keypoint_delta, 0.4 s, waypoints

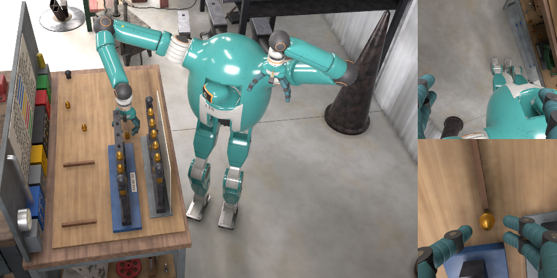R -279 1535 1447, -1 100 0, 100 1 7, 39, tips 0 -28 146, 12 28 147, -12 28 146. L 294 1170 1332, 0 100 0, -96 0 28, 126, tips 0 75 145, 12 -74 147, -12 -74 147. Base. Camera 2446, 4 73 68, 100 -6 0

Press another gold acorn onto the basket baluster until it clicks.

R500524501530501501470500497t500513500i500485500m500486500 L500500500 B500500500
